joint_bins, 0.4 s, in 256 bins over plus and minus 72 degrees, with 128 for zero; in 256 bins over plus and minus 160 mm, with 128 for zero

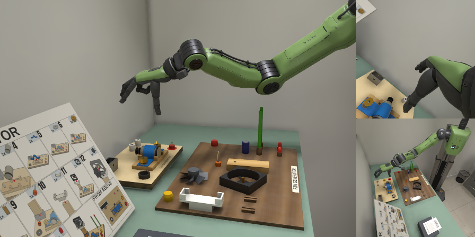R joints 27 45 84 -74 39, 574 -580 205, 12 -35 -93, 64 -69 34, 96, tips 15 -11 123, 24 104 125, 6 104 125, -10 40 66. Torso joints 771. Base. Camera 1062 276 428, -57 -78 -27, -80 60 -3

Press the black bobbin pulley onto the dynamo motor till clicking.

146 119 102 115 119 255 128 128 128 128 128 128 128 128 128 128 128 128 128 128 128 128
